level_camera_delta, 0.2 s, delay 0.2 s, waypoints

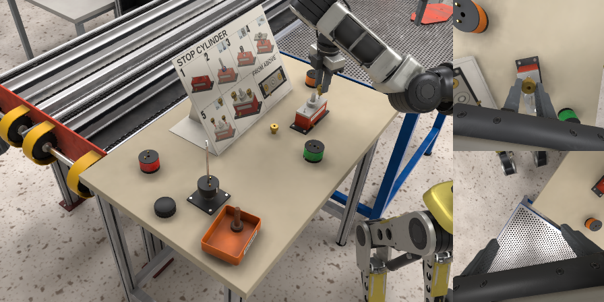R 610 607 1204, 0 100 0, -99 0 -17, 110. L 293 794 1138, 0 100 0, 46 0 -89, 23. Base. Camera 1699, 0 68 73, 100 0 0

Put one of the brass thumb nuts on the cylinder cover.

R500500500 L500512500500500500490 B500500500
